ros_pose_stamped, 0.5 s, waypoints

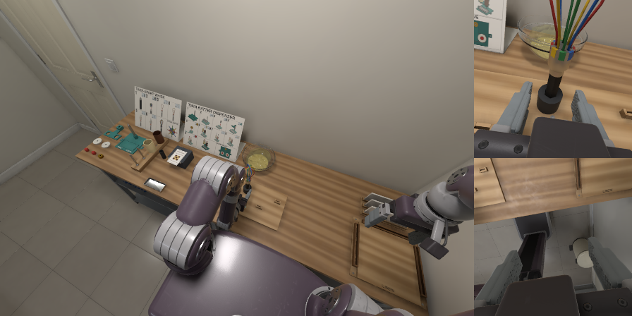R 303 -281 491, 0 0 -100, 0 -100 0, 94. L 445 182 106, 94 -2 -33, -2 -100 0, 57. Base. Head 24 52. Camera 10 30 978, 56 25 -79, 41 -91 0
right_pose: {position: {x: 0.3032, y: -0.2814, z: 0.4911}, orientation: {x: -1.000, y: 0.000, z: 0.001, w: 0.000}}
right_gripper: {position: 0.0940}
left_pose: {position: {x: 0.4449, y: 0.1819, z: 0.1064}, orientation: {x: 0.817, y: -0.007, z: 0.577, w: 0.006}}
left_gripper: {position: 0.0567}
base: {forward: 0.0000, left: 0.0000, turn_left: 0.000}
head: {pan: 0.417, tilt: 0.909}

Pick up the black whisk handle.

right_pose: {position: {x: 0.3032, y: -0.2815, z: 0.4911}, orientation: {x: -1.000, y: 0.000, z: 0.000, w: 0.000}}
left_pose: {position: {x: 0.4703, y: 0.1803, z: 0.0982}, orientation: {x: 0.818, y: -0.007, z: 0.576, w: 0.006}}
left_gripper: {position: 0.0517}
base: {forward: 0.0000, left: 0.0001, turn_left: 0.000}
head: {pan: 0.416, tilt: 0.909}
